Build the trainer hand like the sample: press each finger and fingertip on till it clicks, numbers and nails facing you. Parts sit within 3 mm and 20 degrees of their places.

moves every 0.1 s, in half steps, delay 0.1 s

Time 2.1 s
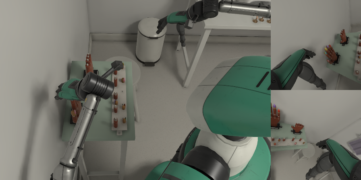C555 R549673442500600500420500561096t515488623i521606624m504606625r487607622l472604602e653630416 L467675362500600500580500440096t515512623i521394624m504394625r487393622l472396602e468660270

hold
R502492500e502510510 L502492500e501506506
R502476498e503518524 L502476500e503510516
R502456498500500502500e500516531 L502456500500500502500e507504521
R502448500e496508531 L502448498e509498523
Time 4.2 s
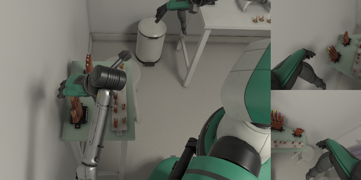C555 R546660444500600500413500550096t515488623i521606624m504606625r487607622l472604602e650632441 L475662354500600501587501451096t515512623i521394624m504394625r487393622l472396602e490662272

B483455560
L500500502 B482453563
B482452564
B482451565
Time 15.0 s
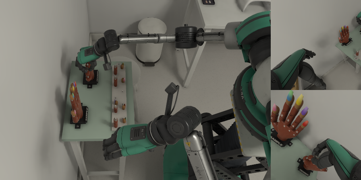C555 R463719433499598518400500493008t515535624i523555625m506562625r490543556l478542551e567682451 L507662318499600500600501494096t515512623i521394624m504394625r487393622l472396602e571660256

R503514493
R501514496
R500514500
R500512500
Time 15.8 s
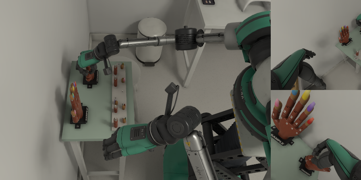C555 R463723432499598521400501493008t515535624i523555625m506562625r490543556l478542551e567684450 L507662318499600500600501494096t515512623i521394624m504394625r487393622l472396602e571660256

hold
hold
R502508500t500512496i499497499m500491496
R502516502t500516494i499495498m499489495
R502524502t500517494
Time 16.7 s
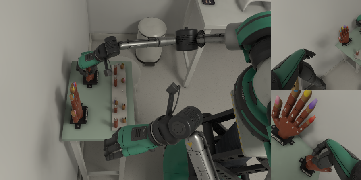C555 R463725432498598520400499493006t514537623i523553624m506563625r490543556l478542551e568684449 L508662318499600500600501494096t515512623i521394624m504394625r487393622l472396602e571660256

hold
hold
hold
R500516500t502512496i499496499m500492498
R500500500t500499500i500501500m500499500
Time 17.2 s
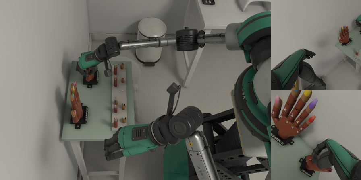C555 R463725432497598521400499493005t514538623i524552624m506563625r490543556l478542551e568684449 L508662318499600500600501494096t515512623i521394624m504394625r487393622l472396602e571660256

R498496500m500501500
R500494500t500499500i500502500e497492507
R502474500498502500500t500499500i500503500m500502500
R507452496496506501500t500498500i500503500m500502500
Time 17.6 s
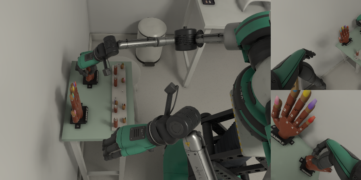C555 R463724432500598520400501493010t514535624i524554624m506565626r490543556l478542551e567683450 L507662318499600500600501494096t515512623i521394624m504394625r487393622l472396602e571660256

R522438479494510501500t500492500i500512500m500507499r500498504l501498502
R543446460492514500500t501491501i500512501m500505500r500499503l501498503
R561480442490516500500m500502500r500498507l501498504
R572518434490516500500i500504501m500498500r500500504l500499505
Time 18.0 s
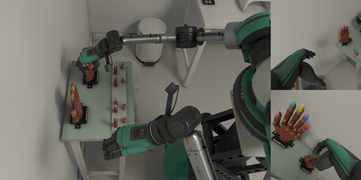C555 R470713425500599515400500502027t515526624i524567625m506571625r490542560l479540554e569684453 L507662318499600500600501494096t515512623i521394624m504394625r487393622l472396602e571660256

R577546428490516500500r500500504
R575552429490518500500t500499500r500500502l500500503
R573554429490518500500i500501500r500500502
R571552432490516500500l500500502e530540489
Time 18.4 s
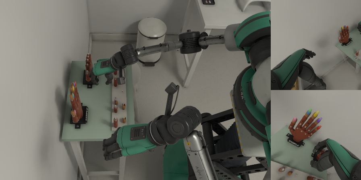C555 R485723411501600508401499514029t515525624i524568625m506569625r490541564l479539559e577694452 L507662318499600500600501494096t515512623i521394624m504394625r487393622l472396602e571660256

R563548440492514500500r500499501e529534490
R551544452492512500500r500499501e524528487
R530538469494508499500r500499501
R513532485
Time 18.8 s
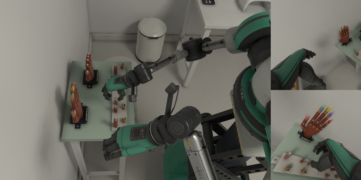C555 R495731401501600503402500522029t515525624i524569625m506569625r490540565l478539560e582700449 L507662318499600500600501494096t515512623i521394624m504394625r487393622l472396602e571660256

R503520497
R502508500500500500500
hold
hold
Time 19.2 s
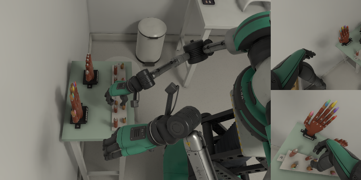C555 R496735400501600503403500523029t515525624i524569625m506569625r490540566l478539560e583701449 L507662318499600500600501494096t515512623i521394624m504394625r487393622l472396602e571660256

hold
R498518500t500503500i500499500
R497534503t501511498i499495499m500496499r500500499l501500498
R497540503t500503499i500499500m500499500r500500501l501500500
R498530500t501510497i499495499m500495498r500500499l500500498
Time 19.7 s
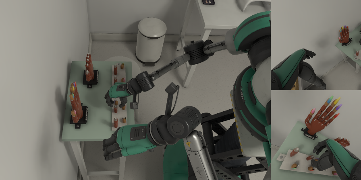C555 R496740400501600503403500523020t515532623i523566625m506567625r490540565l479539559e584702449 L507662318499600500600501494096t515512623i521394624m504394625r487393622l472396602e571660256

R500518500t500495501i500501501m500500501r500500501l500500501
R502508500
hold
hold
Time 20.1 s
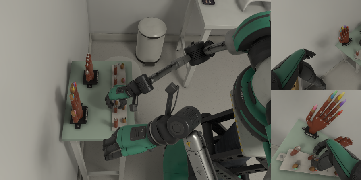C555 R496743400501600503403500523024t515527624i523567626m506567625r490540566l479539560e584703448 L507662318499600500600501494096t515512623i521394624m504394625r487393622l472396602e571660256

Rt500502500i500496500m500497500
R500500500t500505500i500494500m500495500
Ri500494500m500495500
Rt500504500i500494500m500495500
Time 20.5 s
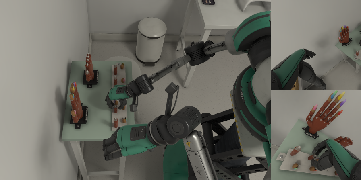C555 R496743400501600503403500523016t515531624i523561626m506562626r490540566l479539560e584703448 L507662318499600500600501494096t515512623i521394624m504394625r487393622l472396602e571660256

R500500500t500504500i500494500m500495500
Rt499504500i500494500m500494500
Rt499499500i500495500m500497500
Rt500506498i499496498m500497498r500500499l500500499
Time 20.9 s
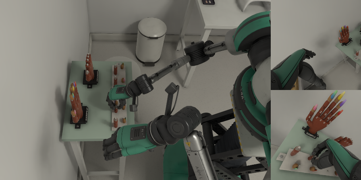C555 R496743400501600503403500523010t515532625i524556626m506558626r490540566l479539560e584703448 L507662318499600500600501494096t515512623i521394624m504394625r487393622l472396602e571660256

Rt501513495i499495497m500495496r500500497l500500497
R500498500t502519493i498494496m500493496l501500497
R500478500t502517494r500500497
R500456500500502500500i498492497m499491496r500500497l501501497
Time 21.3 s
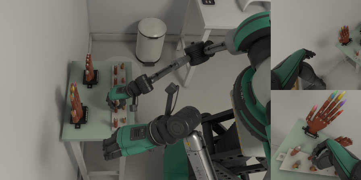C555 R496740400501600503403500523007t515535623i523556625m506558625r490540563l479539557e584703448 L507662318499600500600501494096t515512623i521394624m504394625r487393622l472396602e571660256

R499428504500510500500r500500497
R495410513500516500500r500500497l500500498e469478498
R482406530500520500500r500500497l500500498e465470501
R472416549502520500500
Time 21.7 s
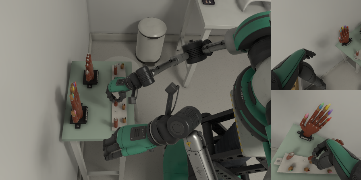C555 R494725403500600503405499532007t515535623i523556625m505558625r490540560l479540554e579699448 L507662318499600500600501494096t515512623i521394624m504394625r487393622l472396602e571660256

R459434568502520498500
R454452581500520498500r500501498l500501498
R449464588500520500500
R449468588502520500500
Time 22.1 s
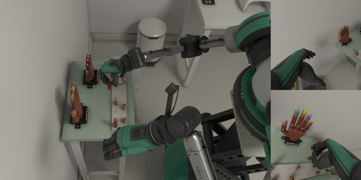C555 R485714418502600503411500545007t515535623i523556625m505558625r491541557l479541552e574693450 L507662318499600500600501494096t515512623i521394624m504394625r487393622l472396602e571660256

R448470591502520502500t501515495r499501499l500501499
R448468591500520502500
R448470591500520502500
R449468588502520500500r500502499
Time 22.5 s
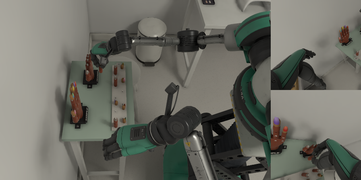C555 R473707439502600503419500559007t515535624i523556625m505558625r490542556l478542551e569686451 L507662318499600500600501494096t515512623i521394624m504394625r487393622l472396602e571660256

R449470588502518500500
R448474585500518502500
R455488575500516502500
R464500561502514502500
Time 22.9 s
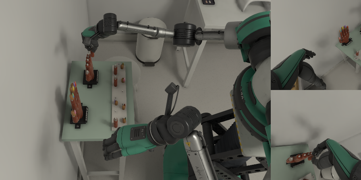C555 R465703453503600502426501567007t515535624i523556625m505558625r490543556l478542551e563677449 L507662318499600500600501494096t515512623i521394624m504394625r487393622l472396602e571660256

R477514538502510502500
R489522517502506502500
R497518503
hold
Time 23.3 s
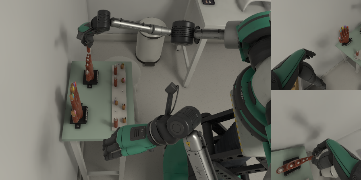C555 R461707459503600503429500571007t515535624i523556625m505558625r490543556l478542551e561674448 L507662318499600500600501494096t515512623i521394624m504394625r487393622l472396602e571660256

hold
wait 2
R498506500
R498514500
R498516500
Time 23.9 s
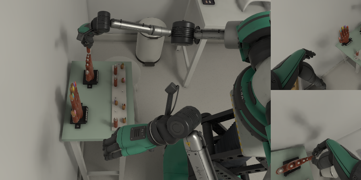C555 R461708459503600503429499571007t515535624i523556625m505558625r490543556l478542551e561675447 L507662318499600500600501494096t515512623i521394624m504394625r487393622l472396602e571660256

R500516500
R500514500
R500514500
R500508500
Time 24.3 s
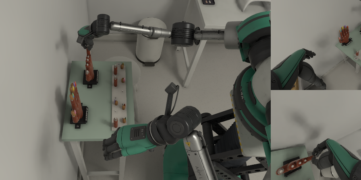C555 R461711459503600503429499571007t515535624i523556625m505558625r490543556l478542551e562676447 L507662318499600500600501494096t515512623i521394624m504394625r487393622l472396602e571660256

R500504500
hold
R500500500
hold
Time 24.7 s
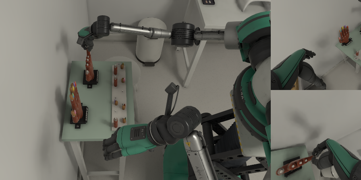C555 R461712459502600503429499571007t515535623i523556625m505558625r490543556l478542551e562676447 L507662318499600500600501494096t515512623i521394624m504394625r487393622l472396602e571660256

hold
R500510500t502522492i498489496m500488494e501500506
R500518500t502524490i498488495m500487493
R502526502
R502536502
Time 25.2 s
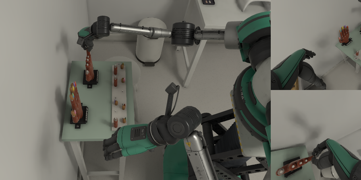C555 R461712459502600504429499571006t515536623i524555625m506558625r490543556l478542551e562676448 L508662318499600500600501494096t515512623i521394624m504394625r487393622l472396602e571660256

R502542502
R500546502t503523490i497488495m499487494
R501544504
Rm500487495
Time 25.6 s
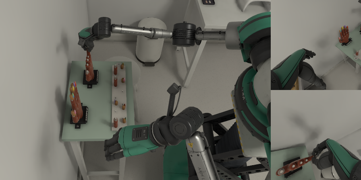C555 R461713459500600504429497571005t515537623i524554625m505559624r490543556l478542551e562676447 L508662318499600500600501494096t515512623i521394624m504394625r487393622l472396602e571660256

hold
R501542504
R501538504t502518494i498491497m500490496
R500520502t500506498i499497499m500496499
R498500500t500499500i499500500m499500500
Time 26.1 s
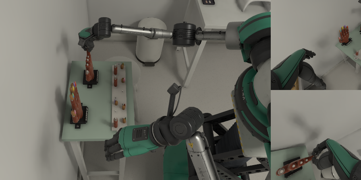C555 R461713459501600504429498571006t515536623i524555625m506559625r490543556l478542551e562676448 L508662318499600500600501494096t515512623i521394624m504394625r487393622l472396602e571660256

R498496500t500499500i500501500m500501500
R500492500t500499500i500502500m500502500
R502478500498496500500t500499500i500503500m500503500
R503458497500490500500t500495500i500508500m500506500r500499501l500499501
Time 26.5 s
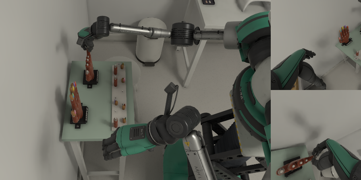C555 R461710459502600503428500570012t515533623i524558625m505562625r490543556l478542551e562676448 L507662318499600500600501494096t515512623i521394624m504394625r487393622l472396602e571660256

R514444487500478500500t500491501i500511500m500507500r500499502
R523444475500468500500t500493501r500498506l500499504
R536470460500462500500m501503500r500499504
R546502445500460500500i500502500l501499506
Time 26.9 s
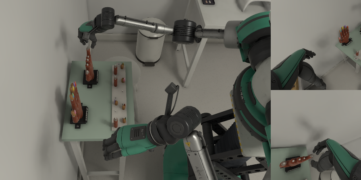C555 R465701454501600504416499555027t514526624i524568625m506568625r490541560l478540554e565677453 L507662318499600500600501494096t515512623i521394624m504394625r487393622l472396602e571660256

R550530438500460498500r500498503l500500503
R549542441500462498500r500498504l500500503e545540529
R547546441498462498500
R547546443498460498500r500500502
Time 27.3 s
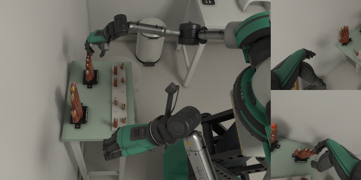C555 R476709440500600504404499527028t514525624i524569625m507569625r490539564l478540558e574686459 L507662318499600500600501494096t515512623i521394624m504394625r487393622l472396602e571660256

R547546443500460500500r500501502l501499502
R547546443500460500500l501499501
R547546441500462498500
R547544441498462498500
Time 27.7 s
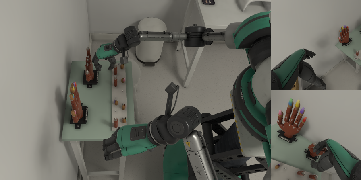C555 R484717430499600504400499502028t514525624i524569625m507569625r490540566l479539559e582692463 L507662318499600500600501494096t515512623i521394624m504394625r487393622l472396602e571660256

R545544443498462500500
R545544443500460500500
R547544443500460500500
R547544443500462498500
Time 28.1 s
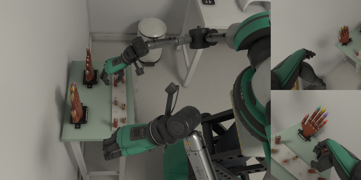C555 R495727417498600504404499472028t514525624i524569625m507569625r490540566l479539559e589695465 L507662318499600500600501494096t515512623i521394624m504394625r487393622l472396602e571660256

R545544443500462498500
R544544446500462500500
R537542453498466500500
R531538463498472500500
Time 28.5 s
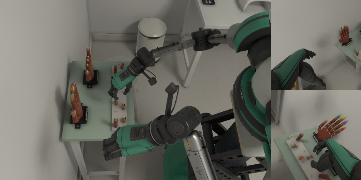C555 R502735407498600503413500451028t514525624i524569625m507569625r490540566l479539559e593698465 L507662318499600500600501494096t515512623i521394624m504394625r487393622l472396602e571660256

R517532476500482500500
R510528488500490500500
R503518497
R500508500
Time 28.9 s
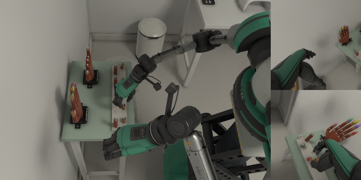C555 R505741404497600503418499443028t514525624i524569625m507569625r490540566l479539559e594699465 L507662318499600500600501494096t515512623i521394624m504394625r487393622l472396602e571660256

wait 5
R500498500
hold
hold
hold
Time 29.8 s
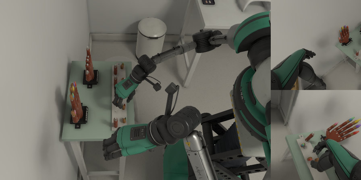C555 R504741404497600503418499443028t514525624i524569625m507569625r490540566l479539559e594699464 L507662318499600500600501494096t515512623i521394624m504394625r487393622l472396602e571660256

R500506502500504500500t501501500
R503514503500510498500t501510498i499496499m500496499r500500498l500500499
R503522503500514498500t501502500i500499500m500499500r500501500l500500501
R500526502500514498500t501510498i499495499m500495499r500500498l500500499
R500528500500510500500t500496501i500501501m500500501r500500501l500500501
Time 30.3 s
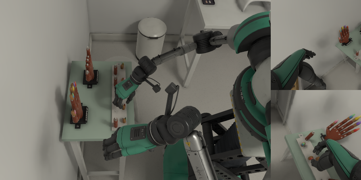C555 R505744405498600503414500449021t515530623i524567625m507567625r490540565l479539559e595701463 L507662318499600500600501494096t515512623i521394624m504394625r487393622l472396602e571660256

R500524500t500503500i500499500m500498500r499500500l500500499
Rt499494502i501502501m500502501r500500501l500500501
hold
R502500500
